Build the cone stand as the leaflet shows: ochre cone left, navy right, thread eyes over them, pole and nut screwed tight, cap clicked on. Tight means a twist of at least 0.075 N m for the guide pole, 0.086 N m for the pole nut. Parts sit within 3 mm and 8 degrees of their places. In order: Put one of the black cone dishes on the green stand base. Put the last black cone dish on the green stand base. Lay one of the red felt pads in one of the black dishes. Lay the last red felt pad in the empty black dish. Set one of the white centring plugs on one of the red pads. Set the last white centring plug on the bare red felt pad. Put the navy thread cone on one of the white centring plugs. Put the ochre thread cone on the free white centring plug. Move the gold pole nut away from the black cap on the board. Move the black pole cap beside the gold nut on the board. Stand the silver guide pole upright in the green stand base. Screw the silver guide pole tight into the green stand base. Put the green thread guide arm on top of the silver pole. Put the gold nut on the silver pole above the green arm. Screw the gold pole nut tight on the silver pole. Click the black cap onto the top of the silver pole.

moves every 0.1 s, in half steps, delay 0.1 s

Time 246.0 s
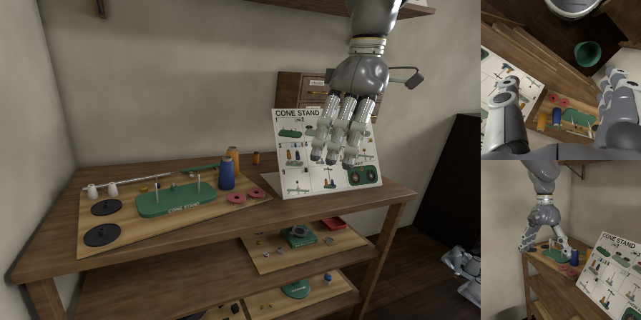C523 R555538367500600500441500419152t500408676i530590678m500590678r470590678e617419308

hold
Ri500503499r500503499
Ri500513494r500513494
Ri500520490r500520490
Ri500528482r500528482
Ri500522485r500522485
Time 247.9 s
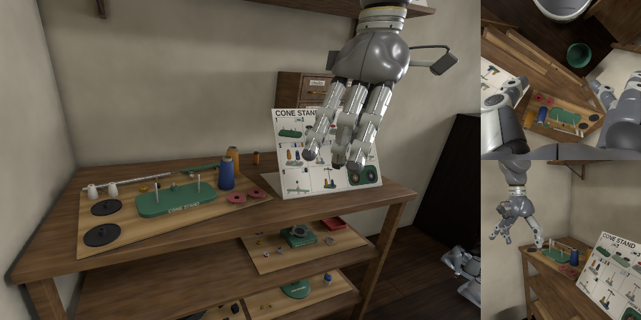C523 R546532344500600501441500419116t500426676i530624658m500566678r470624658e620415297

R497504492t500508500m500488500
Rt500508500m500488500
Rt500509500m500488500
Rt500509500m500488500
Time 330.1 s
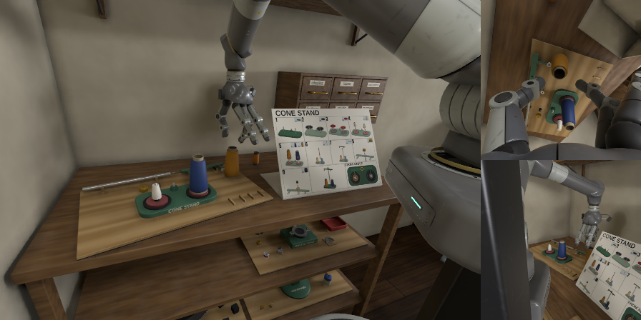C523 R494556440500600500570500429057t500458676i530625657m500539678r470625657e515458348

R503508501
hold
hold
hold
hold
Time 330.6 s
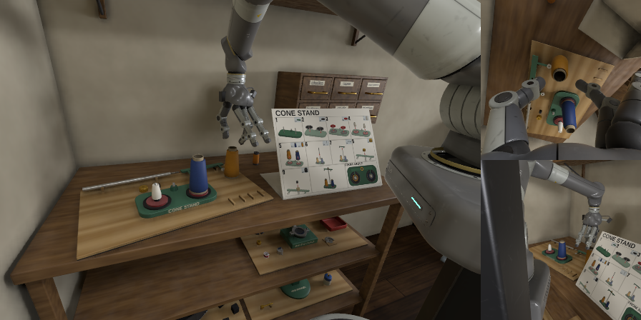C523 R494558441500600500570500428057t500458676i530625657m500539678r470625657e514459349

hold
R498520501
R498542501
R498548501
R500542500t500504500m500497501
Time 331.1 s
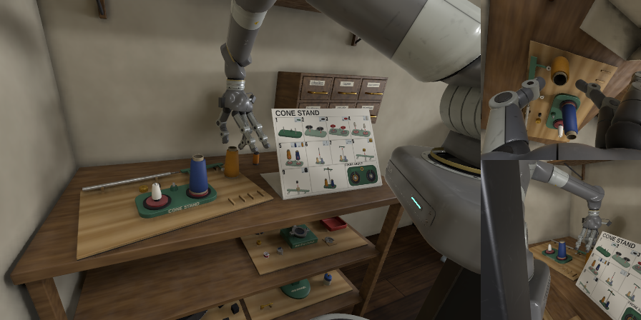C523 R494564441500600500570499428057t500458676i530625657m500539678r470625657e513461350

R500538500t500505500m500496501
R500534500t500505500m500495500
R499522498t500505500m500495500
Rt500505500m500494500
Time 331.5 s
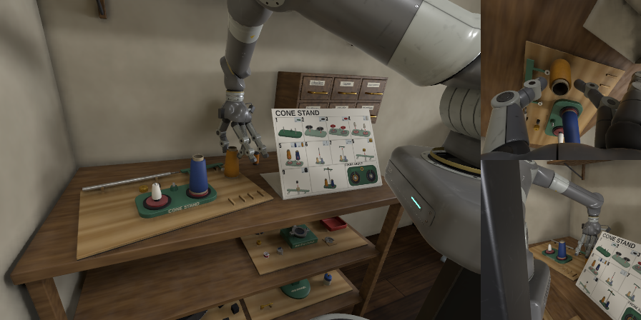C523 R494572441501600500570499428050t500462676i530625657m500535678r470625657e511466351

Rt500505500m500495500
Rt500505500m500495500
Rt500501500m500494500
Rt500503499m500495499r500499501
Rt500508497i500496504m500488496r500495504
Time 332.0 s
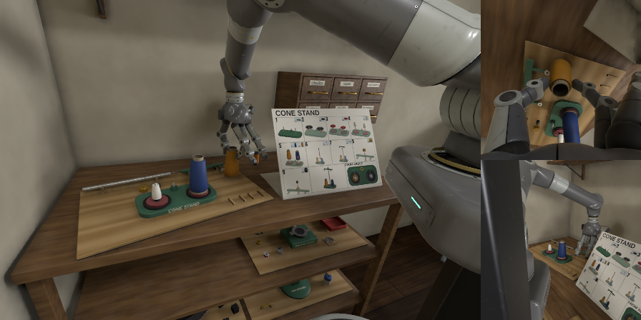C523 R494572441500600500570500428041t500466676i530625657m500530679r470625657e511466351

Rt500514496i500493506m500481493r500493506
Rt500515496i500493506m500480493r500492506
Rt500515496i500492506m500480493r500492506
Ri500492506r500492506
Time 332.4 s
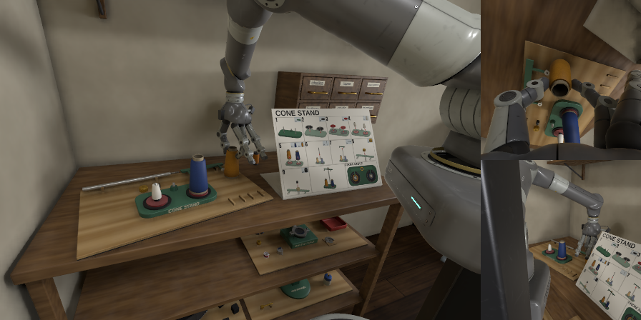C523 R494572441500600500570500428038t500467676i530619662m500528678r470619662e511466351

Ri500492506r500492505
Ri500492505r500492505
Ri500492505r500492505
R500494500i500493504r500492505
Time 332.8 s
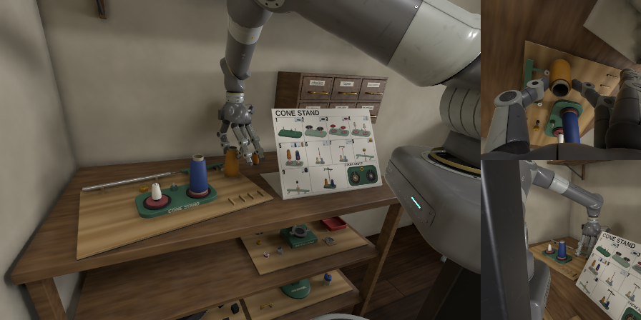C523 R494572441500600500570500428037t500468676i530610668m500528678r470609668e511466351

R500470500i500493504r500492504
R499440498i500494503r500492504
R495410493i500495503r500493504e517464481
R487392488500498500500i500496502r500495503
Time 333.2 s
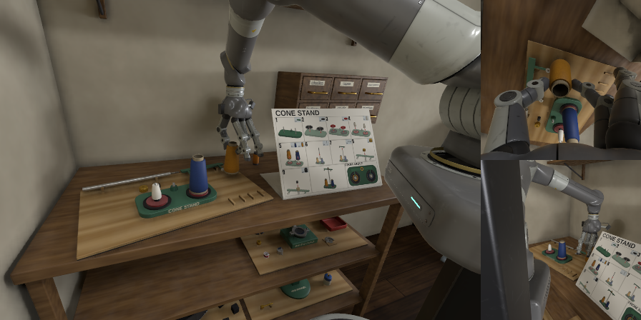C523 R494565441500600500570500428037t500468676i530602673m500528678r470600673e512462350

R477392476500496500500
R466400463500494500500
R449422444497492499500i500498501
R432446428499488498500
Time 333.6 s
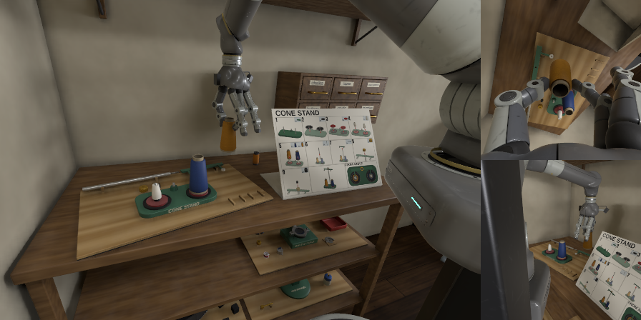C523 R489543436499600501572501430037t500468676i530598675m500528678r470595676e518453343

R423468419499486498500
R420480416500486500500
R420486416498486501500
R422486415498486501500
